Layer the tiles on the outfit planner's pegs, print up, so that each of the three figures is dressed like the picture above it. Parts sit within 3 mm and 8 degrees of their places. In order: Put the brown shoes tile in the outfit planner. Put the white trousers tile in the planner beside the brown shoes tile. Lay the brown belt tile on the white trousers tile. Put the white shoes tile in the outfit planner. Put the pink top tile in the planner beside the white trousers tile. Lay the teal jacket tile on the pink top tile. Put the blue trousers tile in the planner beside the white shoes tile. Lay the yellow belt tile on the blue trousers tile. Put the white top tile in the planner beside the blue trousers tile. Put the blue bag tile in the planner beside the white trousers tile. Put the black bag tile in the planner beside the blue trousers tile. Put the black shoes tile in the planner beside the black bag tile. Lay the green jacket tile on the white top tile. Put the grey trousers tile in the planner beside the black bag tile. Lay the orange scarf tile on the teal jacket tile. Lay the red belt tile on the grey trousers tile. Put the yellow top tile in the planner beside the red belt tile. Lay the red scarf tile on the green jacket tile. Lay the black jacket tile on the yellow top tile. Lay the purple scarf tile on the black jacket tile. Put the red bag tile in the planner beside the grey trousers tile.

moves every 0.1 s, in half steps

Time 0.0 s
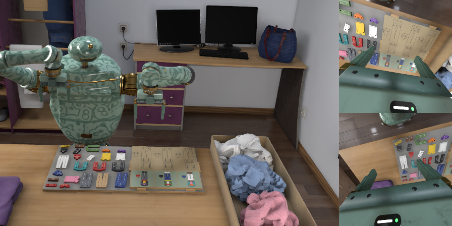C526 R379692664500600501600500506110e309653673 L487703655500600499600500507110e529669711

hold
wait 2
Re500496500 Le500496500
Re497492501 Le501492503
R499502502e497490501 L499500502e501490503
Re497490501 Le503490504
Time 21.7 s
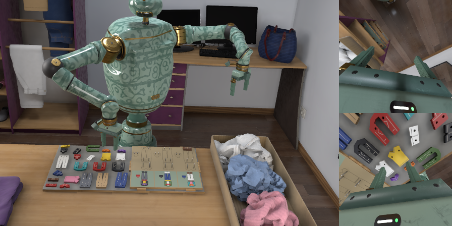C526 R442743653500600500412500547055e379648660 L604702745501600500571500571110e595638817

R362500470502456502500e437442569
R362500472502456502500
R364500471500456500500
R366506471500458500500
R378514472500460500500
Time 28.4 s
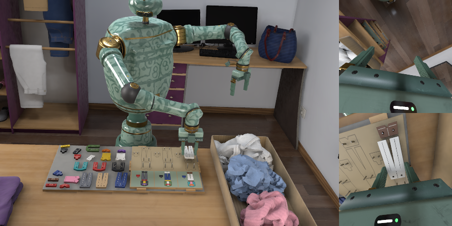C526 R536747655500600500600500504047e466672653 L605703745501600500571500571110e594638817

R502500500
R504502498
R502506500
R500512500
R498518500
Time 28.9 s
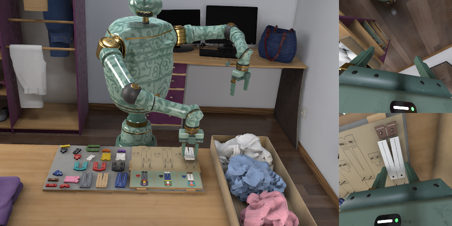C526 R537750654500600500600500504048e467673654 L605703745501600500571500571110e594638817

R498522500
R500518500
R500512500
R500506500
hold
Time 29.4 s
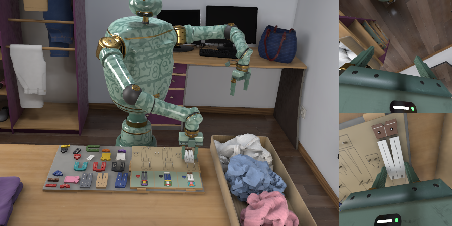C526 R537753654501600500600499504047e468675655 L604702745501600500571500571110e594638817

hold
hold
R498502500500500502510
R498502500500500502507
hold
R500498500
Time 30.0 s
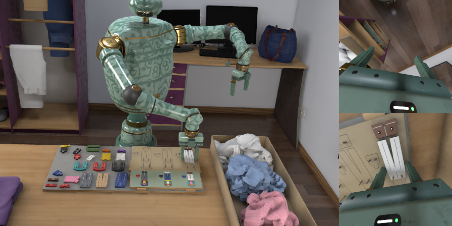C526 R536754654500600500600500504054e468675655 L605703745501600500571500571110e594638817

R498484500
R496460498
R471450490
R432456479
R399472465500500500497e402472453
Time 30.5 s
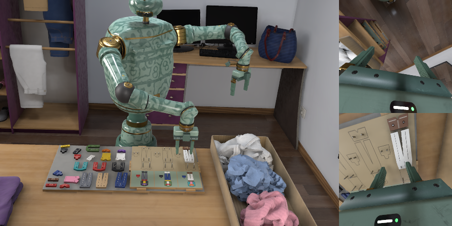C526 R527744651500600500600500504054e460670649 L605703745501600500571500571110e594638817

R381488460
R375496459
R373500457
R371500457
R371500457
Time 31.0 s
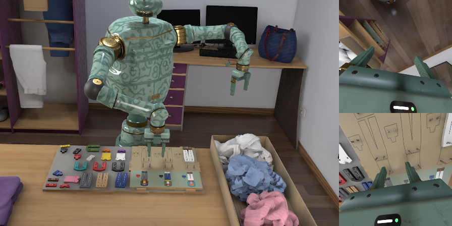C526 R497743640500600500600500504051e428665642 L605703745501600500571500571110e594638817

R373500459
R373500459
R373500459
R373500459
R375500457
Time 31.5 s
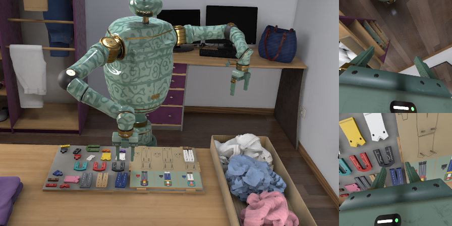C526 R459743627501600500600499504051e399658648 L604702745501600500571500571110e594638817

R375500457
R373498459
R375498459
R375500459502500502500
R375500459
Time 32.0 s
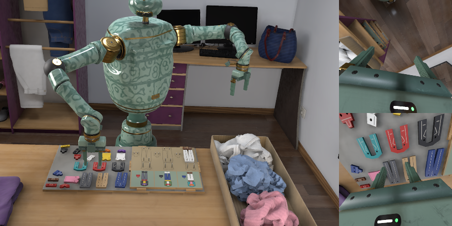C526 R425743615500600500600500504051e383650657 L604702745501600500571500571110e594638817

R375498457
R375498457
R377504461
R381512462
R406524469
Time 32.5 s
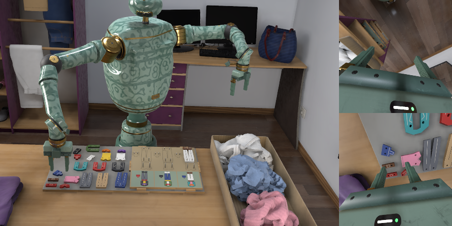C526 R393745604500600500600500504051e378647660 L604702745501600500571500571110e594638817

R447540482
R479540493
R496522498
hold
R500502502
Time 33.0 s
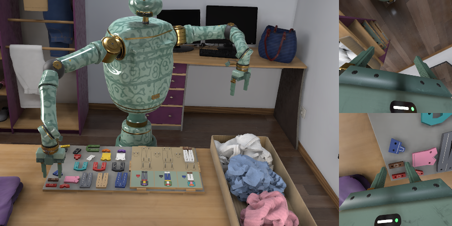C526 R388752602500600500600500504051e382651658 L605703745501600500571500571110e594638817

hold
hold
hold
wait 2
R502498502
hold
